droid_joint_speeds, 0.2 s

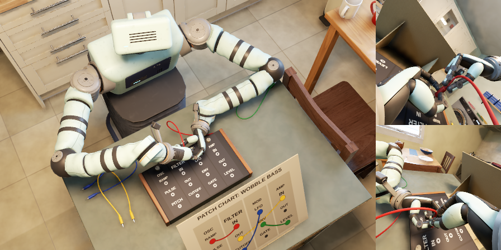R joints 99 60 -50 100 134 -85 52, 510 -46 160, -37 25 -90, 68 73 -7, 0, tips 13 30 106, 15 44 106, 5 37 54. L joints 90 55 -79 129 141 59 2, 511 -54 134, 13 -99 10, -99 -13 1, 1, tips 15 -28 90, 16 -46 91, 5 -38 52. Torso joints 123. Base. Camera 988 -278 1414, -40 21 -89, 49 87 -2

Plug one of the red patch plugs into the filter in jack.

[0.00, 0.00, 0.00, 0.00, 0.00, 0.00, 0.00, 1.00, 0.000, 0.000, 0.000, 0.000, 0.000, 0.000, 0.000, 0.000, 0.000, 0.00, 0.00, 0.00, 0.00, 0.00, 0.00, 0.00, 0.97, -0.003, 0.017, 0.003, 0.000, -0.018, 0.004, 0.000, 0.000, 0.000, 0.000, 0.000, 0.000, 0.00]
